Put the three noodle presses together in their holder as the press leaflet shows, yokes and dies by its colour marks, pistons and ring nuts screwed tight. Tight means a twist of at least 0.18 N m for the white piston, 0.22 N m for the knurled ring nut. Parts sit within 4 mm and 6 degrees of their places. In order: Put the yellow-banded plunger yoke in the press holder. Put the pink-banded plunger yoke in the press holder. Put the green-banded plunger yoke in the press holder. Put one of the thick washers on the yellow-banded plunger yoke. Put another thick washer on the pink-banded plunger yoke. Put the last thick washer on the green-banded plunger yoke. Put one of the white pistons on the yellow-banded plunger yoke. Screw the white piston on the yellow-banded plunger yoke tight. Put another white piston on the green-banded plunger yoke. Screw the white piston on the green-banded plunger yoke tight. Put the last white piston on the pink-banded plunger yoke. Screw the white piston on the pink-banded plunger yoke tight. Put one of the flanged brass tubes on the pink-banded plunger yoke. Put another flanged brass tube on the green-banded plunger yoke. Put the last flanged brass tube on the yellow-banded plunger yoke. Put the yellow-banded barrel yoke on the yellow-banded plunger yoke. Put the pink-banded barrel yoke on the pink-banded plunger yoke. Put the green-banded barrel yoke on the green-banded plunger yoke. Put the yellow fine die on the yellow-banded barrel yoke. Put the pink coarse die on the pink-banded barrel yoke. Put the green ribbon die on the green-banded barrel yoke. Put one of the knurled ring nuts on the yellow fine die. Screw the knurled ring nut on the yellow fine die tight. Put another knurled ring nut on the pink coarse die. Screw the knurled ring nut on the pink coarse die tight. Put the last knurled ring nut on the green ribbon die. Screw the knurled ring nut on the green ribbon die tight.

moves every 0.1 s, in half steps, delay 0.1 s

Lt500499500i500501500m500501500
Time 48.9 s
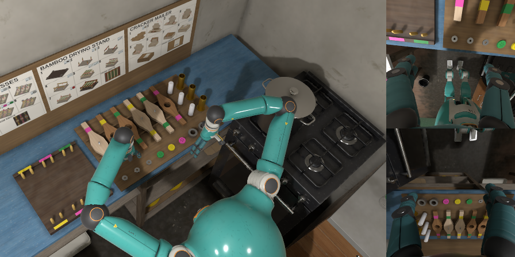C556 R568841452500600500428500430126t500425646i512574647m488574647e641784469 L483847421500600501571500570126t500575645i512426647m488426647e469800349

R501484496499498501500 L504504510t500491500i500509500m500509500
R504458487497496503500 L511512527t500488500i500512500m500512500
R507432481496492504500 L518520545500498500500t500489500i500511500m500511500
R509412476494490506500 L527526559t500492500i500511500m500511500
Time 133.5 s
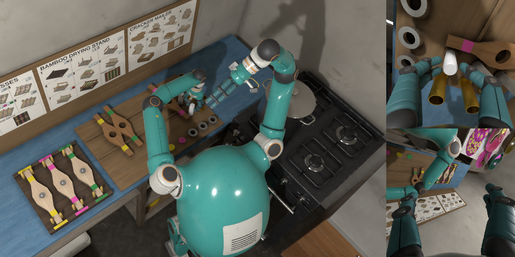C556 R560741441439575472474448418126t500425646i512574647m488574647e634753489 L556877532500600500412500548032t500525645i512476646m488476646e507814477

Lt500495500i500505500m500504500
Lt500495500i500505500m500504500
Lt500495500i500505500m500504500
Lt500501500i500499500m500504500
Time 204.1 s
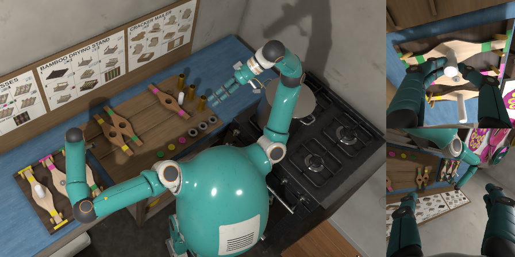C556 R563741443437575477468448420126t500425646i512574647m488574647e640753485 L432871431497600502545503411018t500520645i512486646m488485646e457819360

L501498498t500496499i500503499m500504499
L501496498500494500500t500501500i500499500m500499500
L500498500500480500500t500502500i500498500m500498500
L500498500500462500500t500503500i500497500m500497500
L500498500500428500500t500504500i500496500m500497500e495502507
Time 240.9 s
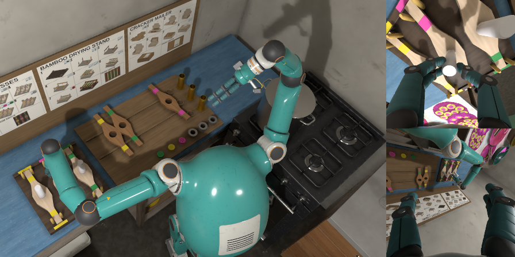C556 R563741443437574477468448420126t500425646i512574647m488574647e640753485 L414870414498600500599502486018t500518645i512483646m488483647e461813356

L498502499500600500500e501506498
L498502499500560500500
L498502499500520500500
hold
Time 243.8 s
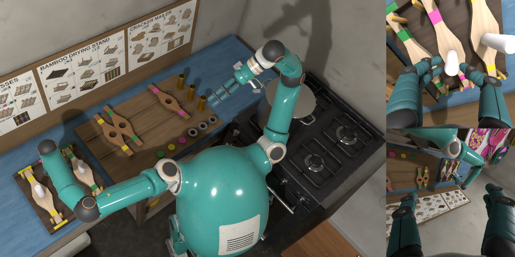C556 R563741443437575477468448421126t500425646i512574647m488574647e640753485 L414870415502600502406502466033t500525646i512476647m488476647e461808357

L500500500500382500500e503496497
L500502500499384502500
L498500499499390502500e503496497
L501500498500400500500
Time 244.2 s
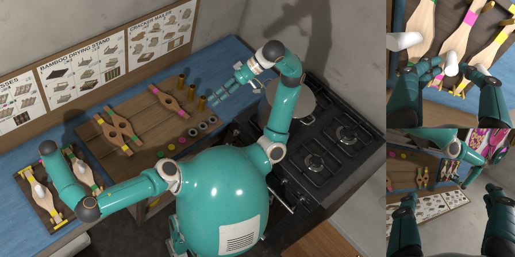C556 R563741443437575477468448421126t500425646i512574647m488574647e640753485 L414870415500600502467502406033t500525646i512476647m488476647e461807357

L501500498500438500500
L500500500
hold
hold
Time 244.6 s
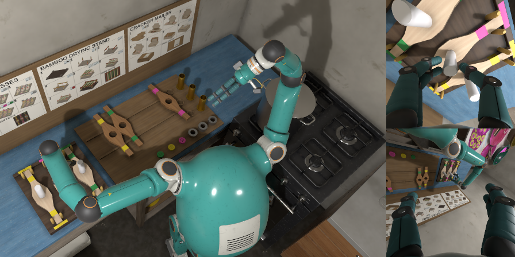C556 R563741443437575477468448420126t500425646i512574647m488574647e640753485 L414869415499600502504502400033t500525646i512476647m488476647e462806357

Lt500495500i500504500m500505500
Lt500494500i500505500
Lt500494500i500505500m500506500
L500500500501502498500t500497500i500505500m500506500
Lt500500499i500505500m500506500
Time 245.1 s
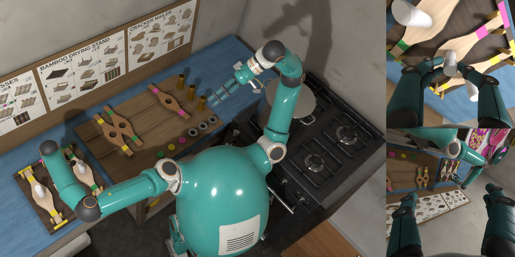C556 R563741443437575477468448420126t500425646i512574647m488574647e640753485 L414870415499600502504502400024t500521646i512480647m488481647e462806357

L500500500500504500500i500505500m500501499
L500502500500518500500i500505500m500500499
L500502500500538500500t500499500i500505500e498508499
L500502500500572500500t500494498i500504498m500507498
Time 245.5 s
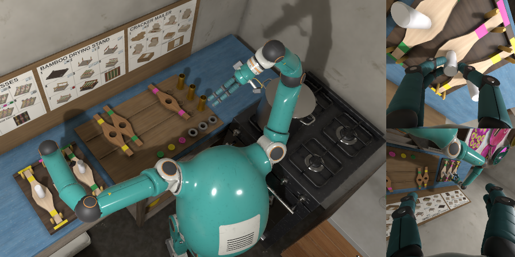C556 R563741443437575477468448421126t500425646i512574647m488574647e640753485 L414870415500600503497503400022t500522645i512484647m488482647e462806357

L500502500500602500500t500488496i500507497m500511497e497508501
L500502500500614500500t500487496i500507497m500511497
L499500502500620500500t500487496i500508497e494508504
L501500503501620498500t500485494i500509496m500512496
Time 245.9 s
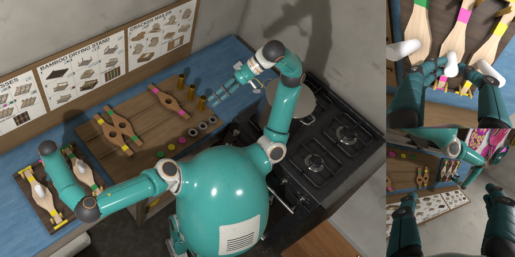C556 R563741443437574477468448421126t500425646i512574647m488574647e640753485 L414870414501600502435502424019t500521645i512486646m488484646e461807357

L501502503501618498500t500484494i500510496m500513495e497508501
L502502501500616500500i500511496m500514495
L502502501500616500500t500484494e497506501
L503502499501618498500
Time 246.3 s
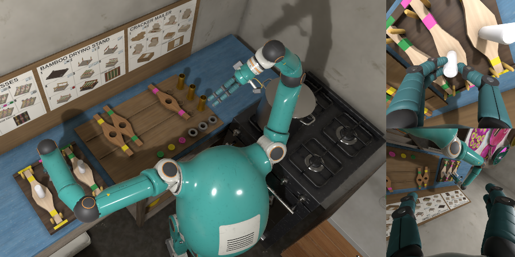C556 R563741443437574477468448421126t500425646i512574647m488574647e640753486 L414870415502600501400502505018t500520645i512487646m488483647e460809358

L503502499501618498500e497506501
L503502499501618498500
L501502498501618498500e501506498
L501502496500618500500
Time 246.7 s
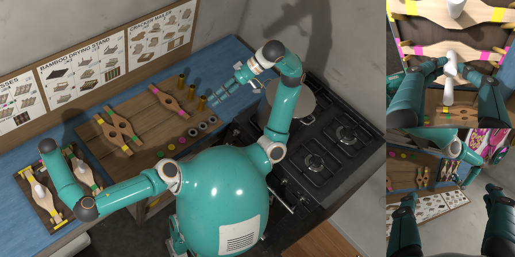C556 R563741443437575477468448421126t500425646i512574647m488574647e641753486 L414870415502600499441502581018t500520645i512487646m488484647e460810358

L503502497500618500500e501508496
L503502497500618500500
L502502494501618498500e502508494
L502502494499618497500
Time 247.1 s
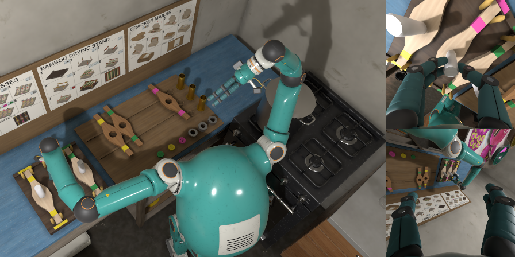C556 R563741443437575477468448421126t500425646i512574647m488574647e640753485 L414870415500600498527502596018t500520645i512487646m488484646e460811358

L502502494498618499500e501508496
L502502494500618500500
L502502494501618498500e505510491
L502502494501618498500
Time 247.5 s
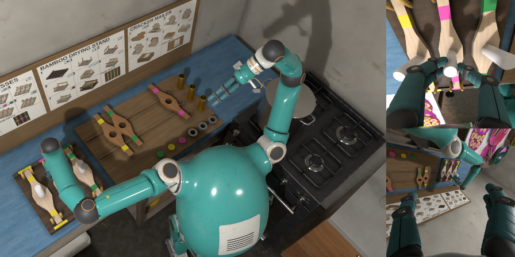C556 R563741443437574477468448421126t500425646i512574647m488574647e640753486 L414870415498600498592503539018t500520645i512487646m488484647e460812357

L500502494500614500500e505508491
L500500494498610499500
L501502496498600499500e501506498
L501502498500562500500
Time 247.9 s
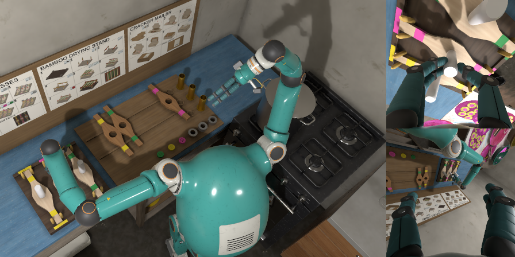C556 R563741443437575477468448420126t500425646i512574647m488574647e640753485 L413870415497600500589503455018t500520645i512487646m488483647e461813356

hold
hold
Lt500486495i500509497
Lt500488496i500507497m500511496
L499500497t500496499i500502499m500504499
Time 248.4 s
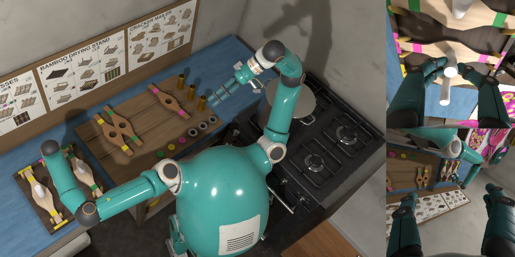C556 R563741443437574477468448420126t500425646i512574647m488574647e640753485 L414870415497600501574503432018t500520645i512487646m488484647e461814355

L501498498498496499500t500501500i500499500m500499500
L500498500500482500500t500502500i500498500m500498500
L500500500500462500500t500503500i500497500m500497500
L501500498500428500500t500504500i500496500m500497500e500498500
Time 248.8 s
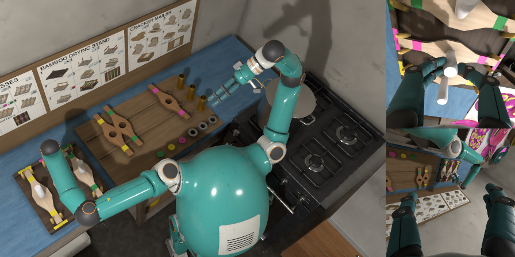C556 R563741443437575477468448420126t500425646i512574647m488574647e640753485 L414870414497600501580502440022t500522645i512485646m488481647e461814356

L500500500500398500500i500491500m500495499
L500500500500386500500t500501500i500491500e499496502
L502500501500382500500i500493500m500498500
L502500501499384502500i500498500e496500505
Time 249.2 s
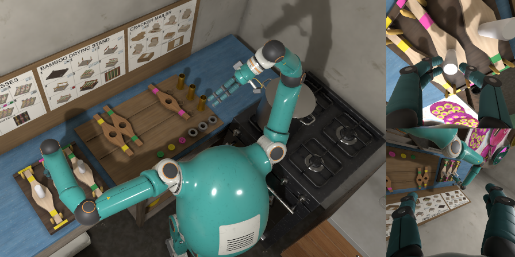C556 R563741443437575477468448421126t500425646i512574647m488574647e640753485 L414870414498600499599502512032t500525646i512476646m488476646e461813356

L500500500499382502500i500501500
L500500500500382500500e499492504
L500500500500382500500e499494504
L501500503500382500500
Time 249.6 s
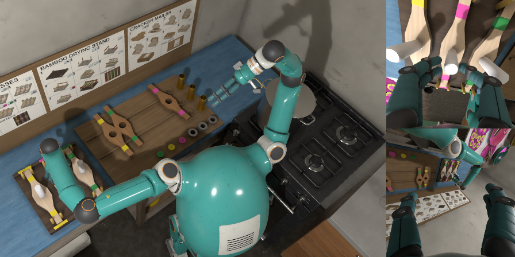C556 R563741443437575477468448421126t500425646i512574647m488574647e640753485 L414870414500600498552502585032t500525646i512475646m488476647e460811357

L501500503500384500500e499496502
L500500500499382502500
L500500500497380501500e499498502
L499500502498384499500
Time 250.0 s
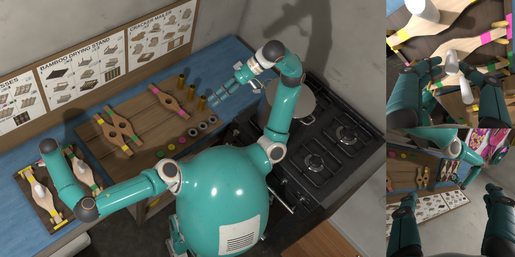C556 R563741443437575477468448420126t500425646i512574647m488574647e640753485 L414870414501600498465502594032t500525646i512476646m488476647e460810358

L499500502500384500500e500498500
L500500500499382502500
L500500500499382502500e503496497
L500500500500382500500
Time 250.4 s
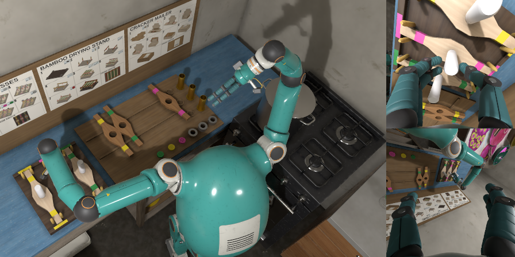C556 R563741443437575477468448420126t500425646i512574647m488574647e640753485 L414870415502600500405502532032t500525646i512476646m488476647e460809358

L498500499500382500500e503498497
L498500499500382500500
L500500500500382500500e503496497
L500500500500382500500
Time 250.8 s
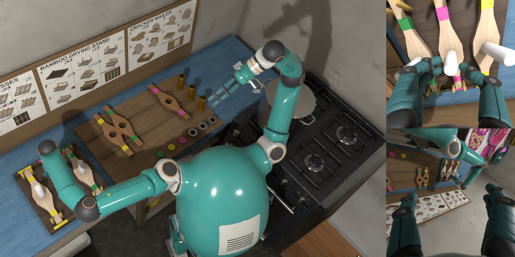C556 R563741443437575477468448420126t500425646i512574647m488574647e640753485 L414870415502600502416503446032t500525646i512476646m488476647e461808357

L500502500499384502500e503494497
L500500500497390501500
L498500499500402500500e500496500
L498500499500442500500
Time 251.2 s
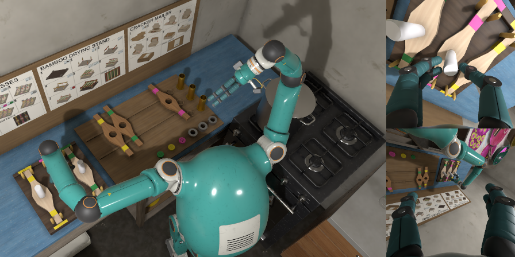C556 R563741443437575477468448420126t500425646i512574647m488574647e640753485 L414870415499600502485502401032t500525646i512476646m488476647e462806357

L500500500500480500500
hold
hold
Lt500496500i500504500m500505500
L500500500500502500500t500495500i500505500m500506500
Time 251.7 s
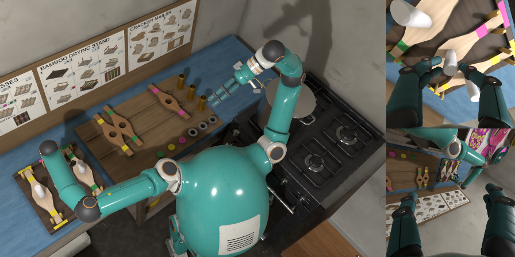C556 R563741443437575477468448421126t500425646i512574647m488574647e641753486 L414870415499600502503502400032t500525646i512476646m488476647e462806357

Lt500495500i500505500m500506500
L500500500500502500500t500495500i500505500m500506500
Lt500500499i500505500m500506500
L500500500500504500500i500505500m500501499
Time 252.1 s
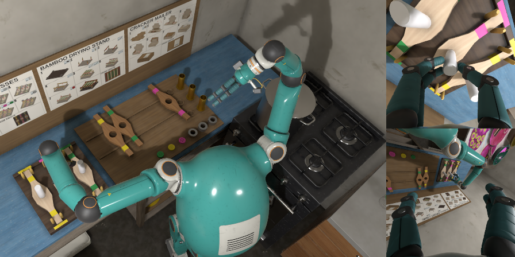C556 R563741443437574477468448420126t500425646i512574647m488574647e641753486 L414870414499600502502502400022t500520646i512481647m488482647e462806357

L500500500500518500500t500494498i500502499m500504498
L500502500500540500500t500487497i500505498m500508497
L500502500501572498500t500481494i500510496m500513496e497508501
L502502501501602498500t500482493i500512495m500514495
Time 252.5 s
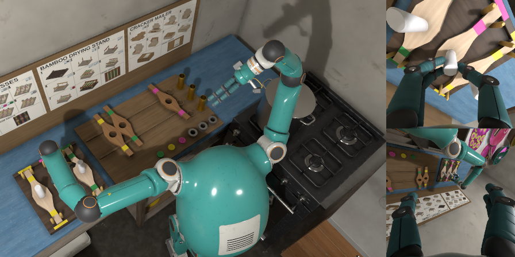C556 R563741443437575477468448420126t500425646i512574647m488574647e641753486 L414870414499600502486502401020t500520645i512483647m488483647e462806357

L502502501500616500500i500513495m500515494e497510501
L502502501500618500500
L502502501501618498500e497508501
L502502501501618498500m500514495
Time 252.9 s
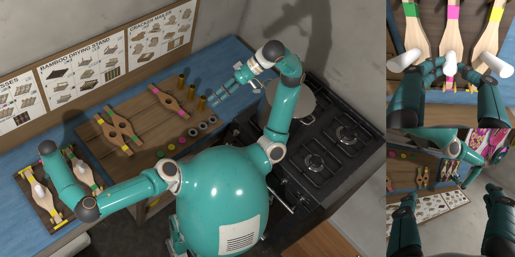C556 R563741443437575477468448421126t500425646i512574647m488574647e640753485 L414870415501600502418502443018t500518645i512483646m488484647e461808357

L502502501501618498500e497506503
L503502499500618500500
L503502497500618500500e498508499
L503502497500618500500
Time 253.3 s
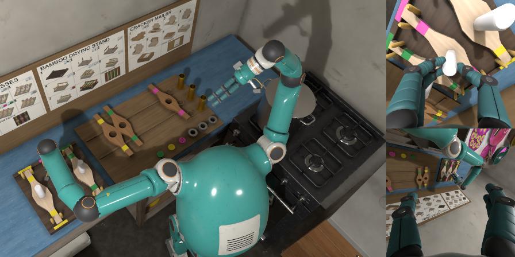C556 R563741443437574477468448421126t500425646i512574647m488574647e640753485 L414870415502600500404502528018t500519645i512483646m488484647e460809358

L503502497501618498500e497506501
L503502497499618497500
L501502496498618499500e501506498
L502502494500618500500
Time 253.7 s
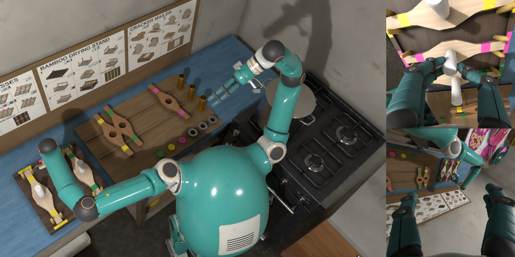C556 R563741443438575477468448421126t500425646i512574647m488574647e640753486 L414870415502600499462502593018t500519645i512483646m488484647e460810358

L502502494501618498500e502508494
L502502494500616500500
L501502496500618500500e501506496
L499500496498618499500
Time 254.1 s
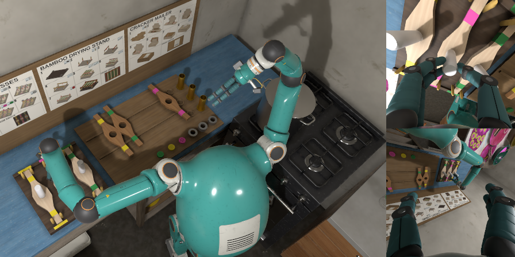C556 R563741443437575477468448420126t500425646i512574647m488574647e640753485 L414870415500600498549502587018t500519645i512483646m488484647e460811357

L499500496500618500500e501510496
L499502496500618500500
L499502497500618500500e501508496
L499500497500616500500
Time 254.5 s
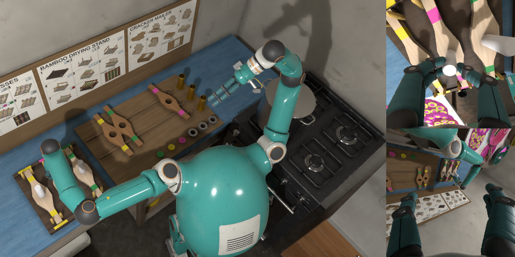C556 R563741443437574477468448421126t500425646i512574647m488574647e640753485 L414870414498600499599502516018t500519645i512483646m488484647e460813356

L498500499501610498500e501506498
L500502500500598500500
L500500500500560500500
hold
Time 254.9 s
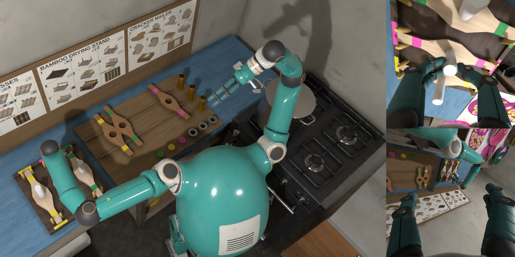C556 R563741443437574477468448421126t500425646i512574647m488574647e640753485 L414870414498600501579502439018t500519645i512483646m488484647e461814356

Lt500488496i500508497m500510497
hold
Lt500491497i500506498m500508498
Lt500497499i500502499m500503499
L499498502500496500500t500501500i500499500m500499500
